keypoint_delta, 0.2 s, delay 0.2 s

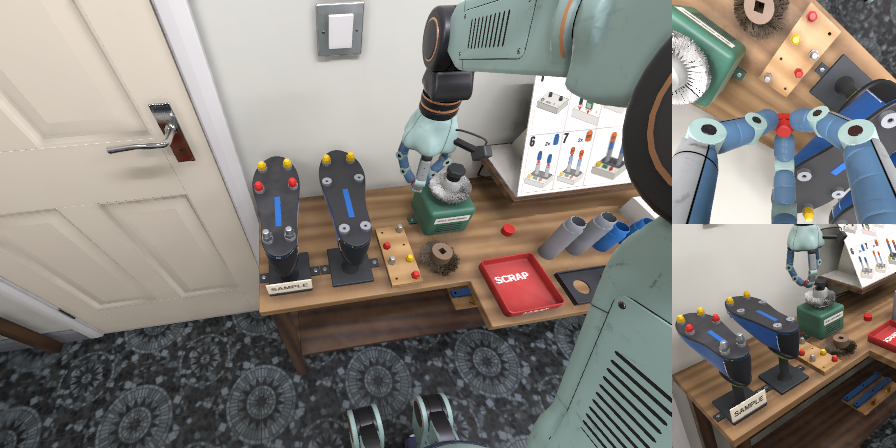R 160 408 429, 0 100 0, -96 0 -28, 12, tips 0 -14 146, 12 7 146, -12 7 146. Base. Head -9 52. Camera 647, 0 79 62, 100 0 0

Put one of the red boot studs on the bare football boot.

R408488527480500509521500491t500510495i487493493m513492493 B500500500
